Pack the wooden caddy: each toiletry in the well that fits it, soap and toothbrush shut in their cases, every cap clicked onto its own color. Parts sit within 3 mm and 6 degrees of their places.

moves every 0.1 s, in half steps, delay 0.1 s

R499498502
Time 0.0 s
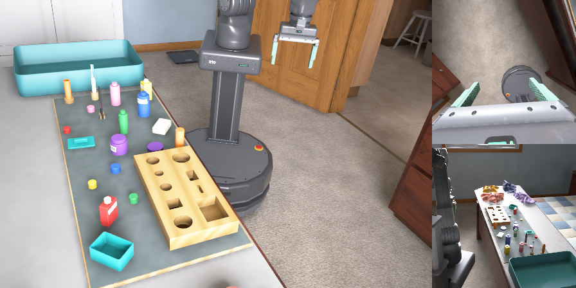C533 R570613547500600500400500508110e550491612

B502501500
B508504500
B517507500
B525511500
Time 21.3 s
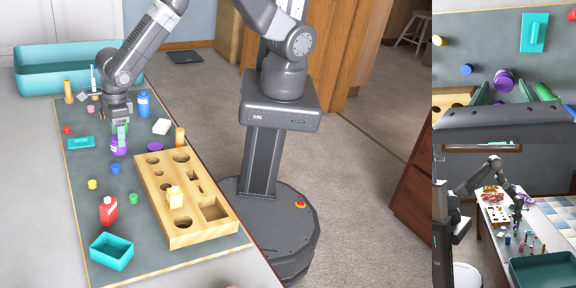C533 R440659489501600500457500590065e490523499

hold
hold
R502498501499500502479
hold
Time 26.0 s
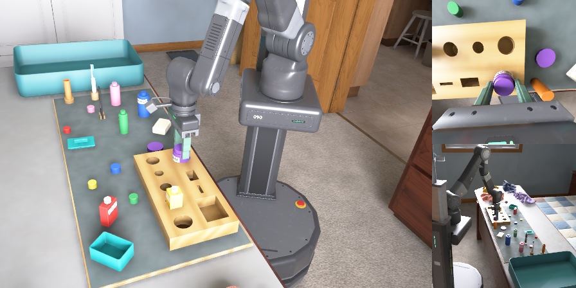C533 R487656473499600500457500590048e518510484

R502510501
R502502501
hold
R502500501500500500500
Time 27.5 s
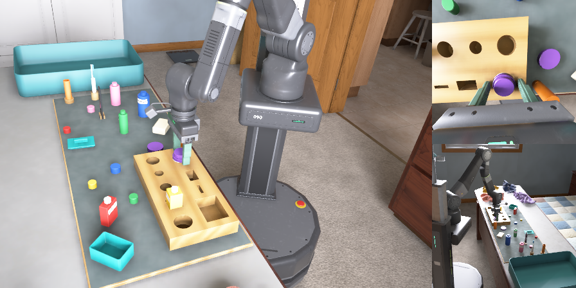C533 R487658473499600500457500590062e517511484

R479438522500498500500
R457436540500494500493
R437452558500492500500
R425474567501492498486
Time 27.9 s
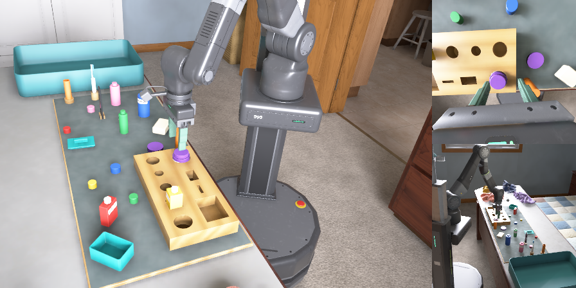C533 R480645479499600499454500589061e517503496

R420488571501492498500
R421494574500492500497
R421494574502492501500
R419494572502492501500
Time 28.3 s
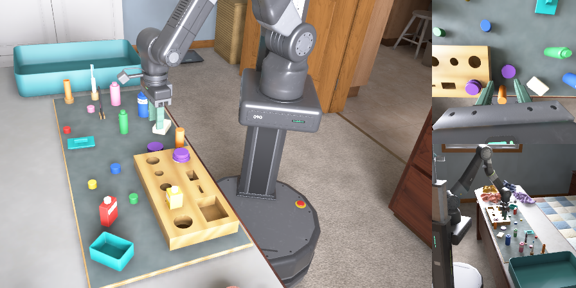C533 R463643494501600499449501586045e507505506

R419496572502490501500
R423498570502492501500
R433500560499494502500
R446502548499496502500
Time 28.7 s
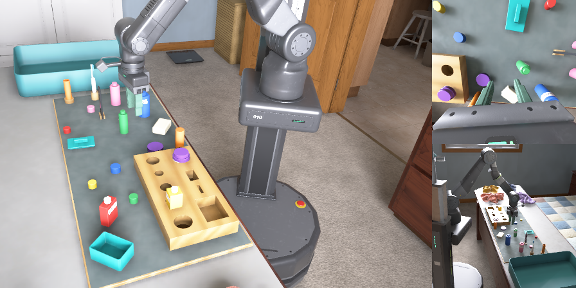C533 R445642509501600500444501583045e497508515

R465506532
R483508517502498501500
R493506507
R498504503
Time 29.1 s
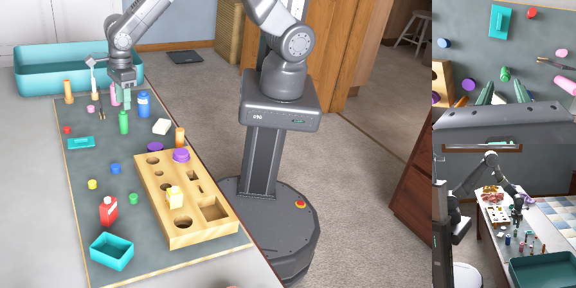C533 R438644516500600500442500581045e493511518

hold
R502500501
hold
hold
R502512501
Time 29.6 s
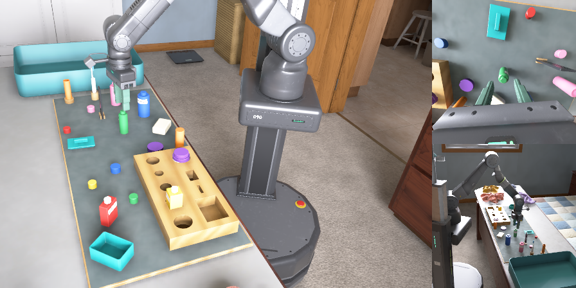C533 R438645516500600500442500581045e493511518

R502528501
R502542501
R501548498
R503540500
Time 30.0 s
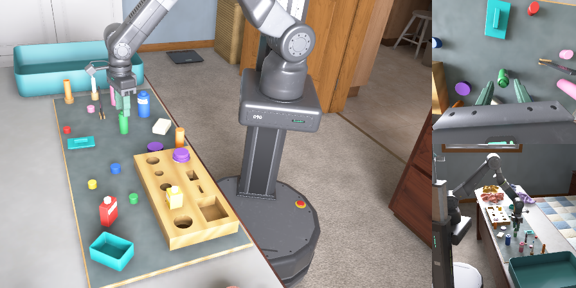C533 R438653516500600500442500581045e488517516

R502526501
R502512501
hold
hold
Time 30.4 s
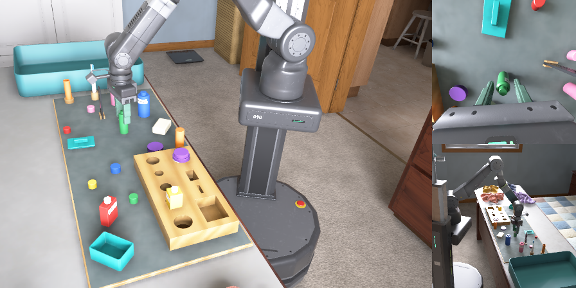C533 R438657516500600500442500581045e486519515

R503498500500500500478
hold
hold
R500498500
hold
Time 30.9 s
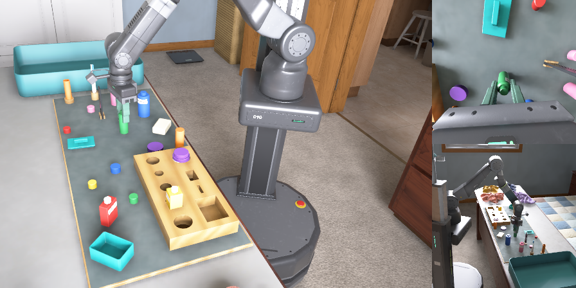C533 R438657516500600500442500581027e486519515

hold
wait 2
R504474498500498500500
R507448490500494500500
R522434466500488500500
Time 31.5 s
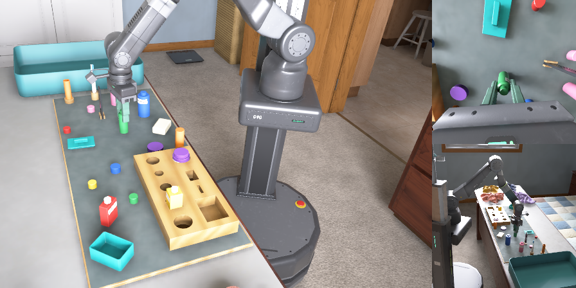C533 R438653516500600500441500581027e490515516

R537438441500482500500
R548456422500478500500
R554480411497476500500
R556494405494474501500
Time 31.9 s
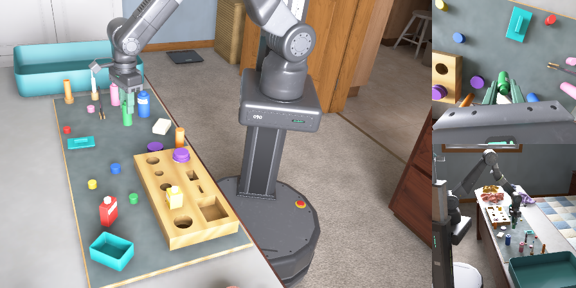C533 R446642502500600500430500572027e501508509

R556498405493472503500
R557498406493472503500
R556498405490472503500
R557498403490474503500
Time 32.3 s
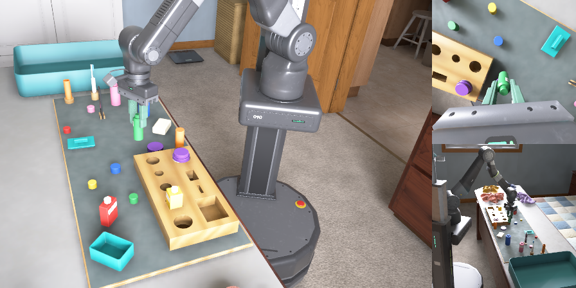C533 R458642481498600495417501556027e510506499

R556498405489474505500
R556498405489474505500
R556498405492476504500
R554502406494476505500
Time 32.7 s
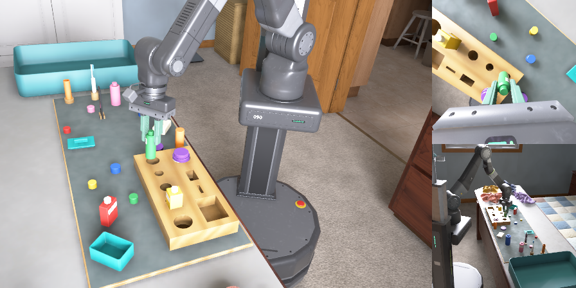C533 R470642459497599488407502538027e518506490

R551506414495480504500
R541510436496486502500
R526514460
R513510482
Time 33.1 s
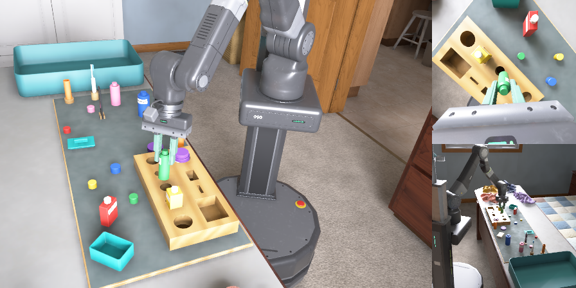C533 R480644442496599485403500525027e523509482

hold
hold
hold
R502498501
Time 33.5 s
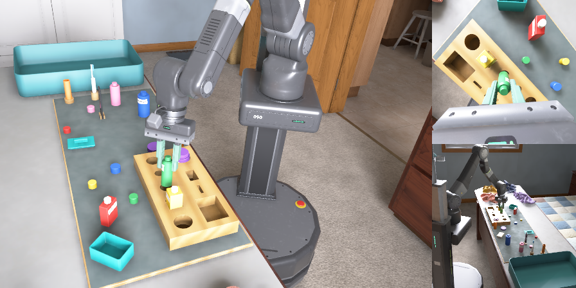C533 R481645441496599485403500526027e524509481

hold
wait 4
R500502503
R500508503500500503500
R500510503
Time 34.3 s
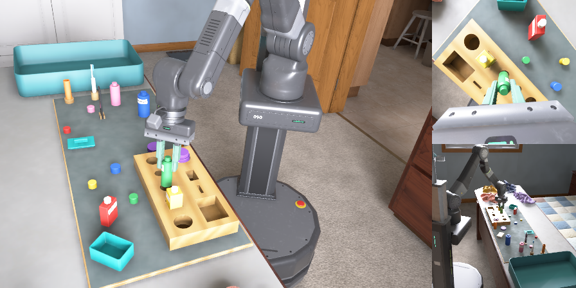C533 R480646441495599485403500526027e523510481

R503508502
R502502504
R502500504
R502500501508500499500
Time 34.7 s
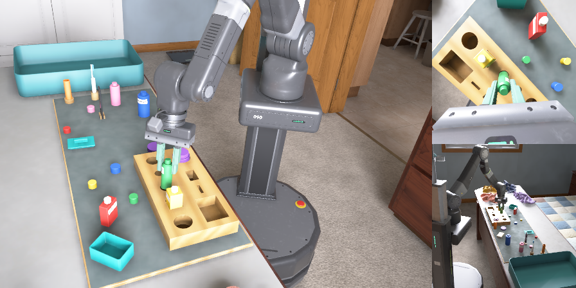C533 R481647441495599485403499526027e523511480

R500502497517500497500
R500502493521500495500
R500506493518500496500
R500516497511500498500
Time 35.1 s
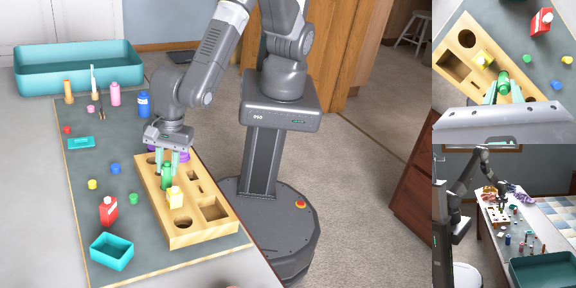C533 R480649440498600499403499525027e523514476

R500528500
R502528501
R502520501
R502510501
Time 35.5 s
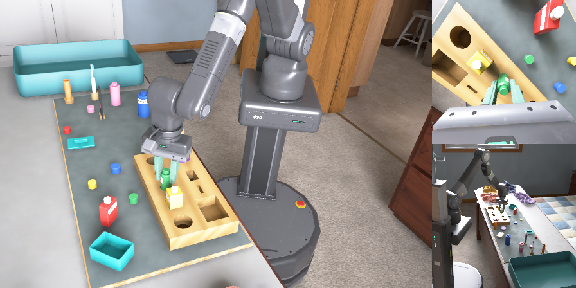C533 R480654440498600500403498525027e521518472

hold
hold
R502500501500500500513
hold
hold
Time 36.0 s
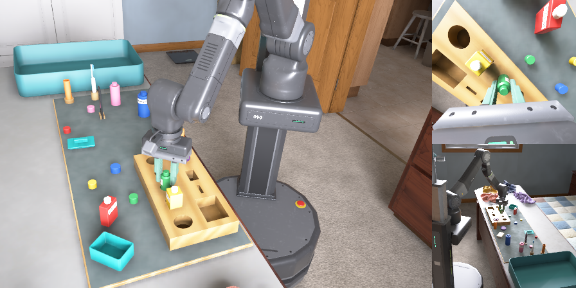C533 R480655440499600500403499525039e521519472

hold
R502486501
R502464501
R493442495
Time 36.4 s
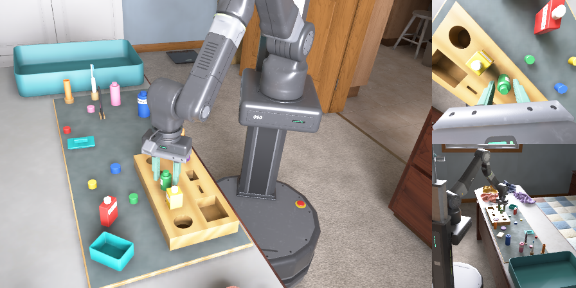C533 R480652440499600500403499525040e522517474

R477426484498500499500
R456436466498502499500
R433468450501504498500
R418500439501504498497
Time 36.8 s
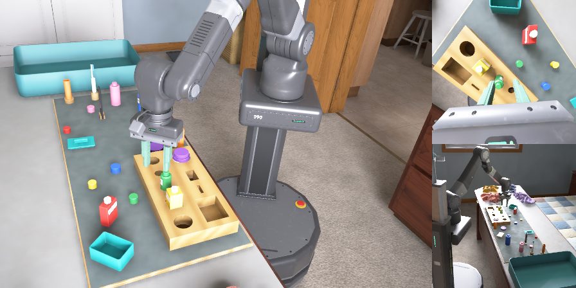C533 R471640433499600500404499527040e520516476

R415516437498504499500
R422520444498504499497
R436520452499504502500
R456518466
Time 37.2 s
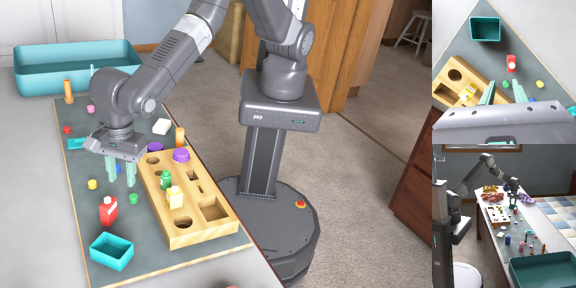C533 R453644420501600500404501530037e510531469

R474514481
R487510491
R495508497
R500504500500500500500
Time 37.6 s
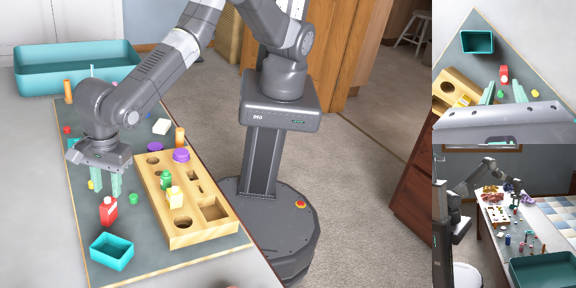C533 R449647417500600500405500530037e508536467

hold
hold
hold
R502510501
R500526500500502500500
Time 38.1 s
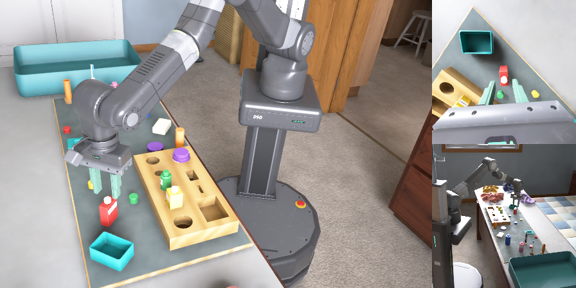C533 R449648417500600500405500530037e507537466

R500540500
R502546501
R502538501
R502524501
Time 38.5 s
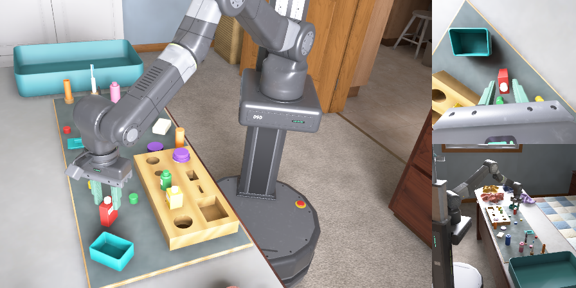C533 R449658417500600500405500531037e505542464

R502510501
hold
hold
R502498501500500500480
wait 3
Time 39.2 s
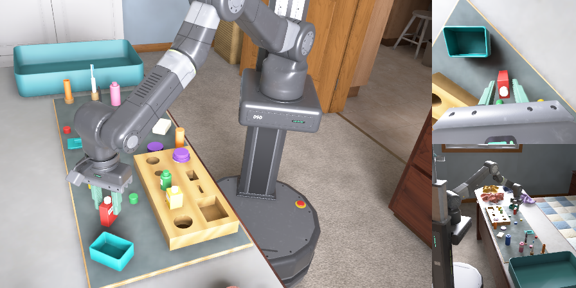C533 R449659416500600500405500531037e505544464

hold
hold
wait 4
R502474504499498502500
R502446504499494502500
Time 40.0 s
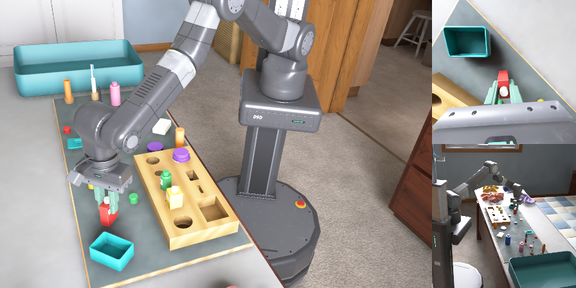C533 R449659417500600500405500531021e505542464

R510420507500488500500
R520410514500482500500
R540414531500476500500
R558430546500474500500
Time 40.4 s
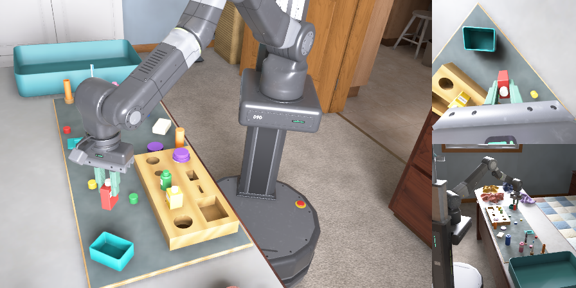C533 R452642419500600499402500520021e511528470

R571454555498474503500
R578472560495472504500
R582484564494470505500
R581488565495470507500
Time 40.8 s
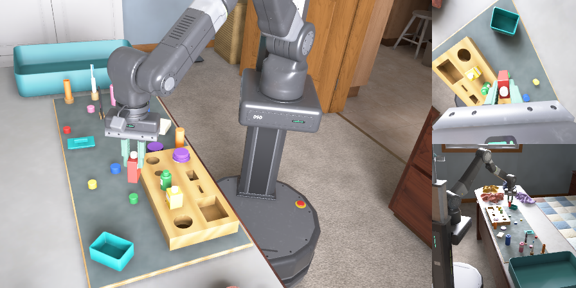C533 R467633431498600496400497499021e522511480

R581488565495472507500
R582490564495472507500
R581500562495474507500
R576516559495474507500
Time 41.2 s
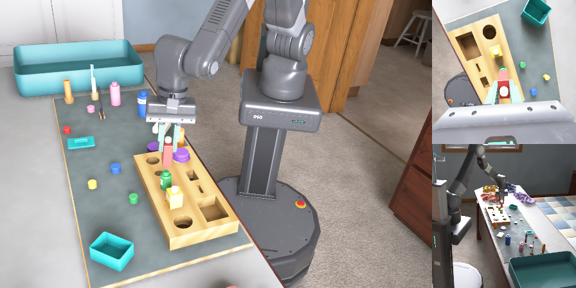C533 R485632445493599491403491477021e533500489

R561546548497476508500
R543568533498480506500
R522566518499486502500
R509546509500494500500
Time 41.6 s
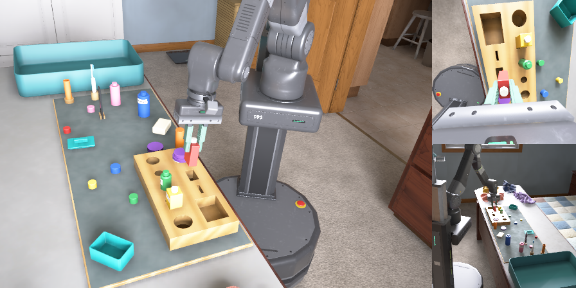C533 R497643454490599488409486462021e533502485

R503522502
R502506501
hold
hold
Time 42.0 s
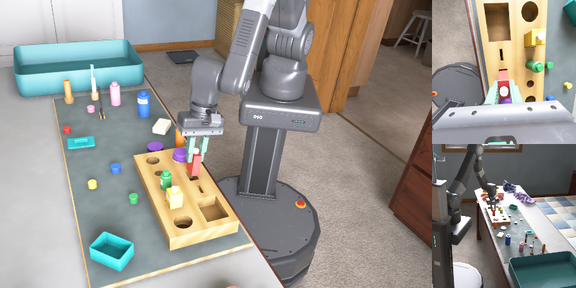C533 R497647454491599488409487461021e532504483

R502498501
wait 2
R500504500500498503500
R501508498
R501508498
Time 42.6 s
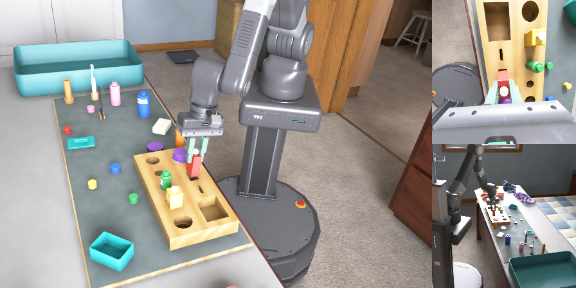C533 R497648454490599488409486460021e532505481

R500508500
R501504506
R503500507
R500500503505500496500
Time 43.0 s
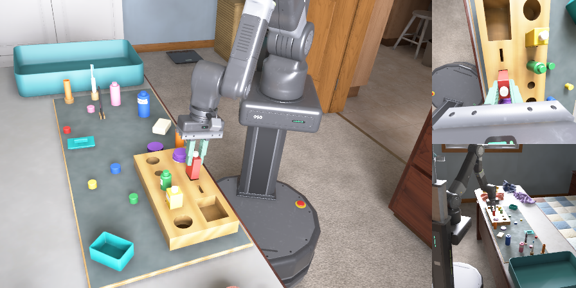C533 R497650454490599488410486460021e532506481

R498504499513500489500
R496504495516500487500
R498506496515500489500
R500518497510500493500
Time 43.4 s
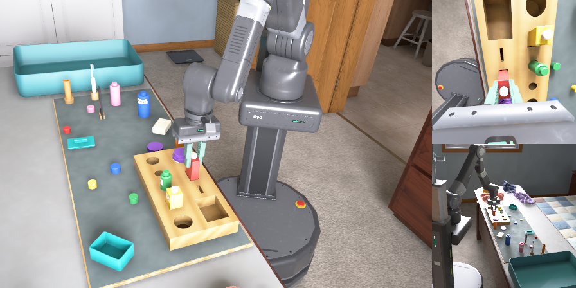C533 R496651453498600499409497459021e529509478

R500528500
R500528503
R502520501
R502512501
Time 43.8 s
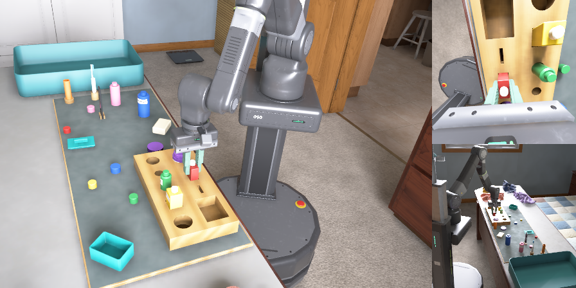C533 R496657453499600500409499459021e527513474

hold
hold
R502498501
hold
hold
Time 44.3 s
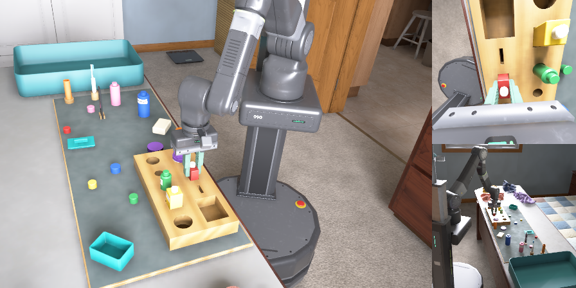C533 R496657453499600500409499459021e527514474

hold
R502498501500500500513
hold
hold
hold
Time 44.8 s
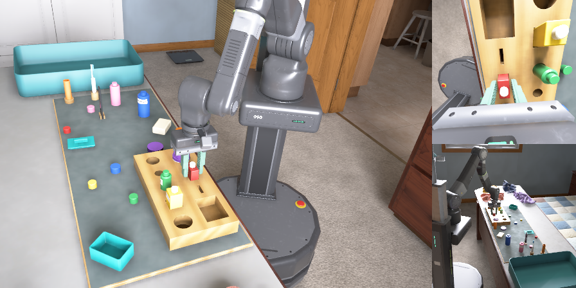C533 R496657453499600501409499459034e527514474

R500490503
R500470503
R495454514497502500500
R483450542498506499500
